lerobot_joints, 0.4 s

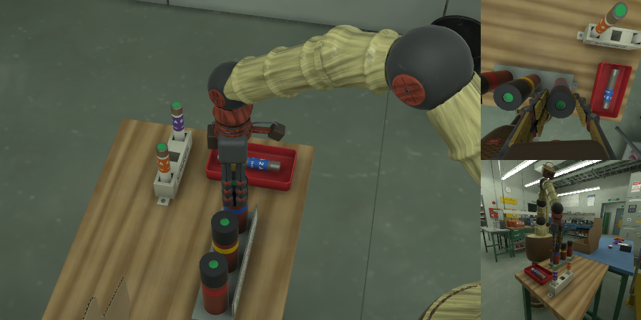R joints 34 18 25 89 0 49 -38, 524 -327 154, -1 0 -100, 7 -100 0, 50. Torso joints 256. Base. Camera 410 629 1399, 7 -63 -77, -100 -9 -1
{"j1.pos": 33.6, "j2.pos": 17.9, "j3.pos": 24.8, "j4.pos": 88.7, "j5.pos": 0.0, "j6.pos": 48.8, "j7.pos": -37.7, "grip.pos": 38, "t1.pos": 255.7, "forward.pos": 0.0, "left.pos": 0.0, "turn_left.pos": 0.0}

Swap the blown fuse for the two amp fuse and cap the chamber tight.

{"j1.pos": 33.6, "j2.pos": 17.8, "j3.pos": 24.9, "j4.pos": 88.7, "j5.pos": 0.2, "j6.pos": 48.9, "j7.pos": -6.8, "grip.pos": 30, "t1.pos": 255.7, "forward.pos": 0.0, "left.pos": 0.0, "turn_left.pos": 0.0}
